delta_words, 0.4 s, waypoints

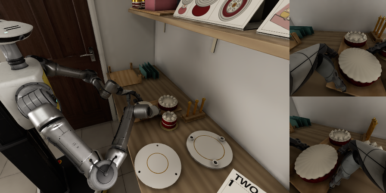R 11 665 725, -26 86 45, 87 0 50, 104, tips 9 -10 133, 25 112 135, 6 113 135, -11 113 131. L -86 664 841, 39 86 -33, -64 0 -77, 104, tips 9 10 133, 25 -112 135, 6 -113 135, -11 -113 131. Base. Camera 709, -1 58 82, 100 2 0

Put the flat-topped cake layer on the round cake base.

R left 8 away 16 tipaway 0 close 18t501511500i500488500m500488500r500488500 L right 12 near 10 tipnear 1 close 18t502489500i500512500m500512500r500512500
